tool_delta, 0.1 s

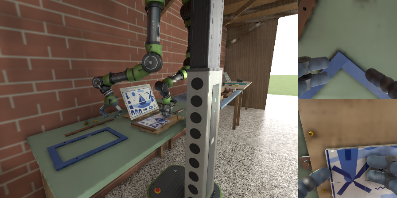R 129 333 969, 0 100 -1, -64 0 -77, 49, tips 0 -32 129, 12 35 133, -12 35 132. L -254 286 814, -11 99 3, 98 11 -18, 48, tips 0 33 129, 12 -32 131, -12 -32 130. Base. Camera 358, -1 21 98, 100 3 0

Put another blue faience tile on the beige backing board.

R500500479499499500502t500499501i500501500m500500500 L500500500500500500499t500499500i500499500m500500500 B500500500
